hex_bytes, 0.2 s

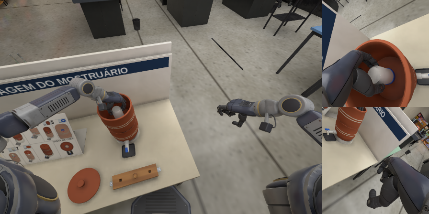R 297 524 309, -7 100 2, -72 -7 69, 29, tips 16 16 107, 16 78 108, 6 43 74, -10 40 66, -21 39 60. L -237 596 408, -14 99 -8, -77 -16 -62, 45, tips 16 -15 124, 24 -76 125, 6 -75 125, -10 -43 56, -22 -42 51. Base. Head 0 54. Camera 886, 0 81 59, 100 0 0

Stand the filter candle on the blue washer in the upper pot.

800800800800800800B1E80080080080080080080080080080080080080080080080080180181874AC3BAF2800800800800800800800800800800800800800800800800800800800800
